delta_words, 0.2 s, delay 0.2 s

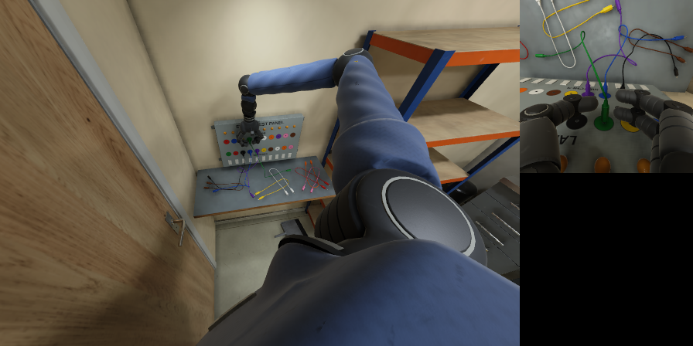R -62 659 869, -2 100 9, -98 -1 -18, 24, tips 0 -24 158, 15 23 160, -15 22 160. Base. Head -44 46. Camera 912, 0 73 69, 100 0 0

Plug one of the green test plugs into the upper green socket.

R right 1 down 1 away 1 tipnear 1 close 9t500505500i500495500m500495500 B500500500
